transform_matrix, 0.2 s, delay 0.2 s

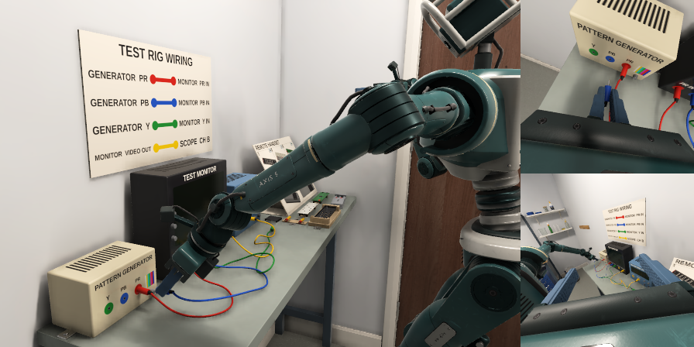R 380 -169 466, 28 96 -7, 96 -28 0, 110. L 407 675 75, 57 28 -77, 45 -89 0, 11. Base. Camera -154 1065 427, 63 -75 -19, -77 -64 1
right matrix: 0.017 0.961 0.276 0.380 0.068 -0.277 0.959 -0.169 0.998 0.003 -0.070 0.466; gripper: 0.110
left matrix: 0.690 0.448 0.568 0.407 0.349 -0.894 0.281 0.675 0.634 0.004 -0.773 0.075; gripper: 0.011
base: 0.000 0.000 0.000

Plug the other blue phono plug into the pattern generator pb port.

right matrix: 0.017 0.961 0.276 0.380 0.068 -0.277 0.959 -0.169 0.998 0.002 -0.070 0.466
left matrix: 0.734 0.309 0.605 0.428 0.242 -0.951 0.192 0.701 0.635 0.005 -0.772 0.060; gripper: 0.000
